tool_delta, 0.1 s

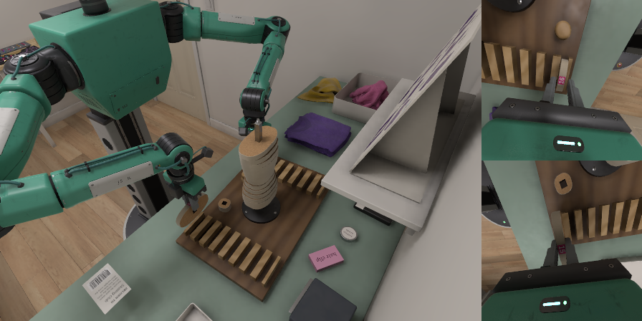R -190 635 496, 1 100 -1, 82 -1 -57, 15. L 7 679 778, 0 100 -1, -82 0 57, 24. Base. Camera 776, -5 69 73, 100 7 0

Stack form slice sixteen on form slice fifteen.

R502508449489500500493 L500500500500500500500 B500500500
